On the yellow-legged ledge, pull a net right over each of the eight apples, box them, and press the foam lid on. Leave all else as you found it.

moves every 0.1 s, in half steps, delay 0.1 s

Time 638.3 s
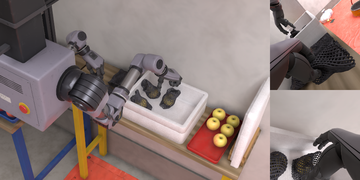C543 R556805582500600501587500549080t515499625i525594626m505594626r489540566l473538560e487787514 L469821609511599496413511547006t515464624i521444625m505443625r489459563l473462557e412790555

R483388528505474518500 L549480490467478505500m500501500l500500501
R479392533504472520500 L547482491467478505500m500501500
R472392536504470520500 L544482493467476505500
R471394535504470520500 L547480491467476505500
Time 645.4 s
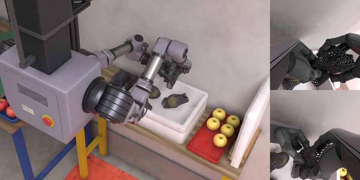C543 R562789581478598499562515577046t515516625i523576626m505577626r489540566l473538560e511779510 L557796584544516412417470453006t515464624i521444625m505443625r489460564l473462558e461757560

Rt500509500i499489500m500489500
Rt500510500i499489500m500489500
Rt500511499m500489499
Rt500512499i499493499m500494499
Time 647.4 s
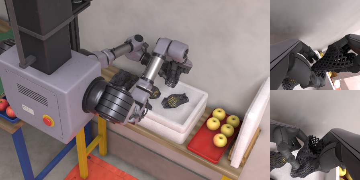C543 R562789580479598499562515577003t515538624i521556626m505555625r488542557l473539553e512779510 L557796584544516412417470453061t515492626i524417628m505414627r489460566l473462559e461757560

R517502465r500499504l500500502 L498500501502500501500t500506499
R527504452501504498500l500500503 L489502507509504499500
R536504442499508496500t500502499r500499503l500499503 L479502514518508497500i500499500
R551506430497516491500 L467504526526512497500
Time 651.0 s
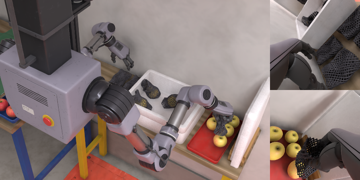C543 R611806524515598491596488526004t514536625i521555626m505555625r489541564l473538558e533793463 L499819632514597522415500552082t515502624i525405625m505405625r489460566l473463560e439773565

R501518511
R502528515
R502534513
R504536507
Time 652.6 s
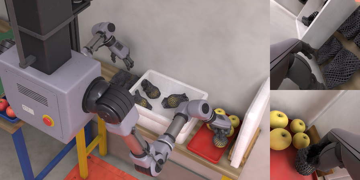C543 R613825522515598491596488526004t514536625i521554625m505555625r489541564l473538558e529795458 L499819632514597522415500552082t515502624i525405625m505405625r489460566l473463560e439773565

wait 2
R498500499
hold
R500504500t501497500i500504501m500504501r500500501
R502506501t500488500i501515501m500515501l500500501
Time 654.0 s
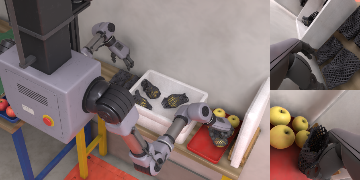C543 R613830522515598491596488526050t515513624i523578626m505578625r489540566l473538559e529795459 L499819632514597522415500552082t515502624i525405625m505405625r489460566l473463560e439773565

R502528494t500506500i500497500r500500499
R500530494t500508500m500497500r500500497l500500498
R500530492
R500528494r500500497l500500497
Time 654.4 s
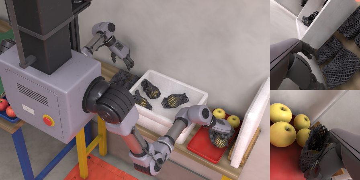C543 R614834522515598491596487526057t515509624i523579626m505583625r489541564l473538558e528795459 L499819632514597522415500552082t515502624i525405625m505405625r489460566l473463560e439773565

R501522496r500500497
R501516498l500501498
R501510498
Rt501501500i500498500m500499500r500499505l500500504
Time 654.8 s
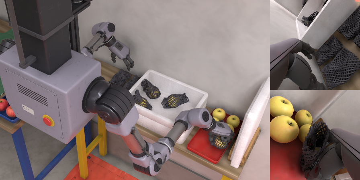C543 R615838521515598491596488526055t514510624i523579626m505582626r489541561l473538555e528795460 L499819632514597522415500552082t515502624i525405625m505405625r489460566l473463560e439773565

Rt501505500m500498499r500500504l500499504
Rt501506500i500497499m500497499r500500501l500500501
Rr500501498l500500498
Rr500500498
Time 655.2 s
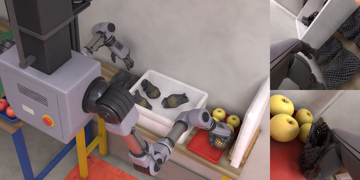C543 R615838521515598491596488526056t515510624i523579625m505582625r489540564l473538558e528795459 L499819632514597522415500552082t515502624i525405625m505405625r489460566l473463560e439773565

Rt500504500i500499500m500499500
R500498500t500499500i500504500m500503500r500500502l500500501
R498490499t500496500i501508500m500506500r500500503l500500503
R498480501t500496500i501508500r500500503
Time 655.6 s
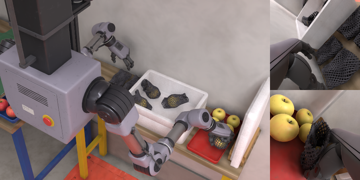C543 R615838521515598491596488526059t515509624i524582625m505584625r489540564l473538557e528795459 L499819632514597522415500552082t515502624i525405625m505405625r489460566l473463560e439773565

R495472503t500496500i501506500m500504500
R494464505t500498500i500502500m500502500
R494466505
R497474503
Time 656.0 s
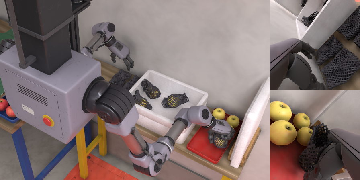C543 R614832522515598491596488526069t515505624i524589625m505589625r489540566l473538560e529795459 L499819632514597522415500552082t515502624i525405625m505405625r489460566l473463560e439773565

R498486501m500499500
hold
R500498500
hold
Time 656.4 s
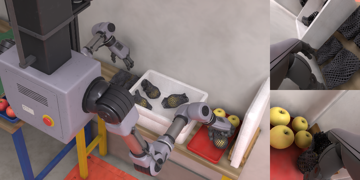C543 R613829522515598491596488526069t515505624i524589625m505588625r489540566l473538560e529795459 L499819632514597522415500552082t515502624i525405625m505405625r489460566l473463560e439773565

R500500500t500501500i500498500m500499500
R500504500t500505500i500495500m500496500
R500506500t500508500i499492500m500492500
R502510501t500510500i499490500m500490500
R502514499t500510500i499495500m500494500
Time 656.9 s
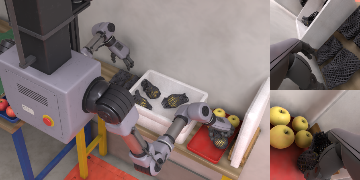C543 R613830522515598491596488526057t515511624i524582625m505582625r489540566l473538560e529795459 L499819632514597522415500552082t515502624i525405625m505405625r489460566l473463560e439773565

R502516499t500504500i500495500m500495500
R501522496t501499500i500495500m500495500
R501526496m500498500
R500530494t501505500i500499500
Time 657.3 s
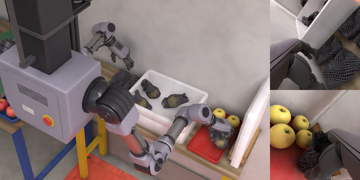C543 R615832522515598491596487526056t515508624i523579625m505580625r489540566l473538560e529795460 L499819632514597522415500552082t515502624i525405625m505405625r489460566l473463560e439773565

R497528495t500511500i500497500m500496500r500500497l500500497
R497524495m500495499
R499516496r500500497
Rr500500497l500500498
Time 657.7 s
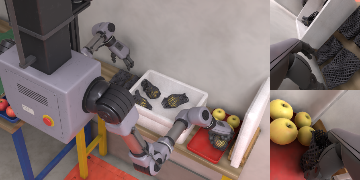C543 R614836522515598491596488526057t515509625i523580626m505582625r489540563l473538557e528795460 L499819632514597522415500552082t515502624i525405625m505405625r489460566l473463560e439773565

Rl500500498
Rr500500497l500500498
Rr500501497l500500498
Rl500501498
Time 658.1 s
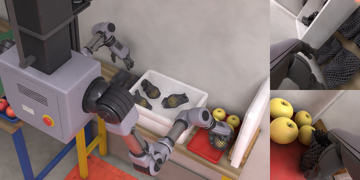C543 R614836522515598491596488526056t515509625i523580626m505582625r488541559l473538554e528795459 L499819632514597522415500552082t515502624i525405625m505405625r489460566l473463560e439773565

hold
Rr500501499l500501499
Rl500501499
Rt501512499i500495499m500493499
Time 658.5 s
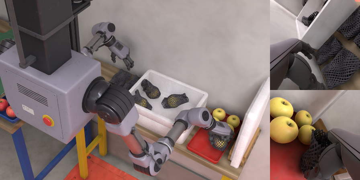C543 R614836522515598491596488526056t515510625i523580626m505582625r488542558l473539553e528795459 L499819632514597522415500552082t515502624i525405625m505405625r489460566l473463560e439773565

R500502500t501514499i500494499m500492499r500501499l500501499
Rl500501499
R500500500
R500498500r500500499
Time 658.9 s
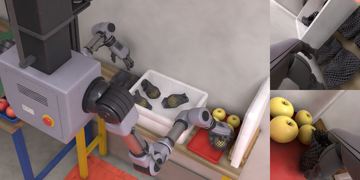C543 R614836522515598491596488526055t515510624i523579625m505582625r488543557l472540552e528795459 L499819632514597522415500552082t515502624i525405625m505405625r489460566l473463560e439773565

R500492500l500500499
R500482500
R500464500
R500448500
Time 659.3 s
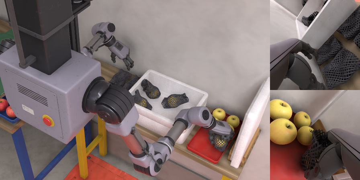C543 R614834521515598491596488526056t515510624i523579625m505582626r488543556l472540551e528795459 L499819632514597522415500552082t515502624i525405625m505405625r489460566l473463560e439773565

R502430501
R499420502499498502500
R489416507496488505500
R477422514493478508500
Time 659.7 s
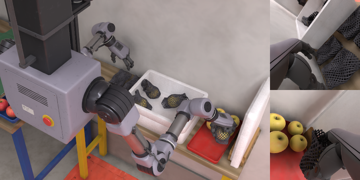C543 R614820522514599491596489527056t515510624i523579625m505582626r488543556l472540551e531794459 L499819632514597522415500552082t515502624i525405625m505405625r489460566l473463560e439773565

R460432521493470510500
R448442526492464512500
R436448531492462514500
R432452531492462514500
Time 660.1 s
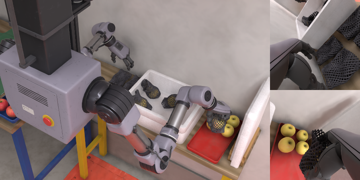C543 R603805527509599488586499551055t515510624i523579625m505582626r488543556l472540551e534793462 L499819632514597522415500552082t515502624i525405625m505405625r489460566l473463560e439773565

R432456531492464514500
R428458530491462516500
R428462530493462515500
R430468531495462515500
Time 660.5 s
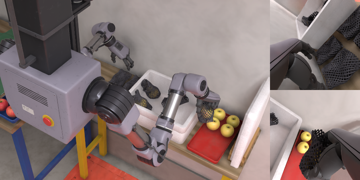C543 R591798532504599484572509569055t515510624i523579625m505582626r488543556l472540551e532793468 L499819632513597522415500552082t515502624i525405625m505405625r489460566l473463560e439773565

R428476530495462515500
R430482531496462513500 L500504500
R432492531498462512500 L499516502500498500500
R435500535501462511500 L499530502500494500500
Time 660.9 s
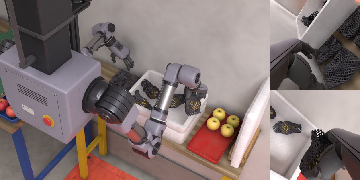C543 R576793538499598482549516585055t515510624i523579625m505582626r488543556l472540551e527792478 L499820632514597522415500552082t515502624i525405625m505405625r489460566l473463560e439773565

R438504538504460507500 L500544500500492500500
R443504541506462506500 L500550500500494500500
R445502542509462505500 L500546500502496501500
R447500544511462505500 L499540502
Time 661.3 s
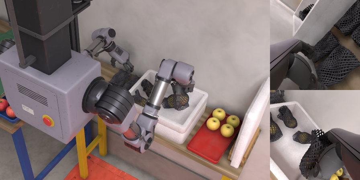C543 R562794547500599485520515597055t515510624i523579625m505582626r488543556l472540551e517792486 L499830632512597522412500548082t515502624i525405625m505405625r489460566l473463560e439773564

R447500544513460504500 L500538500
R449500545514460502500 L500536500
R449500545514462502500 L500528500
R449500543511464504500 L500518500
